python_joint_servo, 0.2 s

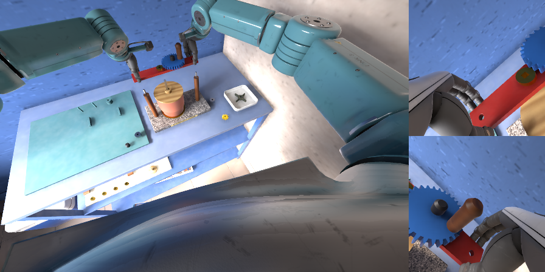R joints 86 16 -84 51 66 -55 29, 681 -125 247, -1 0 -100, 98 20 0, 37, tips 15 20 124, 23 73 125, 7 73 125. L joints 94 18 -100 70 58 -67 74, 634 110 248, 0 0 -100, -98 -20 0, 37, tips 15 -21 124, 24 -73 125, 6 -74 125. Torso joints 408. Base. Camera 101 -17 625, 46 -13 -88, -27 -96 0
right.servo_j([1.508, 0.277, -1.474, 0.888, 1.150, -0.963, 0.500])
right.gripper.move(0.037)
right.move_thumb(0.015, 0.020, 0.124)
right.move_index(0.023, 0.073, 0.125)
right.move_middle(0.007, 0.073, 0.125)
left.servo_j([1.643, 0.306, -1.749, 1.227, 1.015, -1.173, 1.299])
left.gripper.move(0.037)
left.move_thumb(0.015, -0.021, 0.124)
left.move_index(0.024, -0.073, 0.125)
left.move_middle(0.006, -0.074, 0.125)
torso.move(0.408)
base.move(0.000, 0.000, 0.000)

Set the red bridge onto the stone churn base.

right.servo_j([1.508, 0.281, -1.475, 0.896, 1.145, -0.964, 0.506])
right.gripper.move(0.023)
right.move_thumb(0.019, 0.060, 0.109)
right.move_index(0.021, 0.051, 0.119)
right.move_middle(0.006, 0.053, 0.118)
left.servo_j([1.644, 0.309, -1.750, 1.234, 1.012, -1.176, 1.305])
left.gripper.move(0.023)
left.move_thumb(0.019, -0.060, 0.109)
left.move_index(0.022, -0.053, 0.120)
left.move_middle(0.006, -0.055, 0.118)
